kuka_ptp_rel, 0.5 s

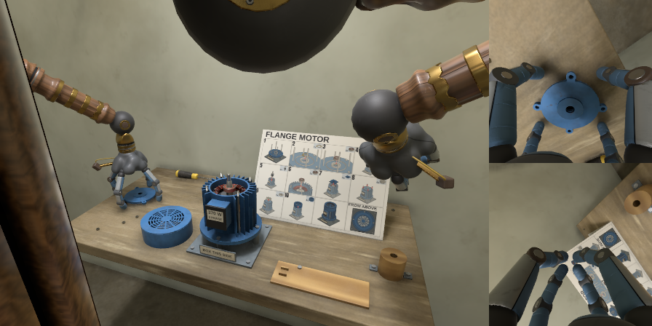R joints 73 104 -129 146 5 -75 11, 579 -411 289, 78 -26 -57, 12 95 -27, 19, tips 0 -19 179, 19 0 178, 0 19 178, -20 0 178. L joints 59 87 -127 90 86 -53 -48, 634 458 20, 0 0 -100, -14 99 0, 153, tips 0 76 179, 76 0 179, 0 -97 179, -100 0 179. Torso joints 411. Base. Camera -138 -316 569, 85 35 -39, 37 -93 -2

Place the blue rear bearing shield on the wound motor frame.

R: GRIP(19.2)
L: PTP_REL {A1 -0.92, A2 -0.26, A3 0.33, A4 -0.66, A5 -0.26, A6 -0.41, A7 2.74}
L: GRIP(145.3)
L: SET_middle({middle_x 0.0, middle_y 7.0, middle_z -0.1})
L: SET_ring({ring_x 7.4, ring_y 0.0, ring_z 0.1})
